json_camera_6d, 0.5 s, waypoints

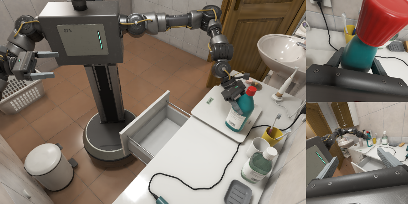R -381 -143 739, 98 -7 18, 17 77 -62, 110. L 423 27 898, 54 84 5, -73 50 -47, 69. Camera 1700, 1 -67 -74
{"right": {"position": [-0.381, -0.143, 0.739], "rotation": [0.090, -0.640, -0.763, 0.170, 0.765, -0.621], "gripper": 0.110}, "left": {"position": [0.423, 0.027, 0.898], "rotation": [0.420, -0.216, -0.882, -0.728, 0.500, -0.469], "gripper": 0.069}}

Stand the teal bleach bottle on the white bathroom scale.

{"right": {"position": [-0.380, -0.143, 0.739], "rotation": [0.091, -0.639, -0.764, 0.170, 0.766, -0.620], "gripper": 0.110}, "left": {"position": [0.423, 0.029, 0.899], "rotation": [0.420, -0.215, -0.882, -0.728, 0.500, -0.469], "gripper": 0.108}}
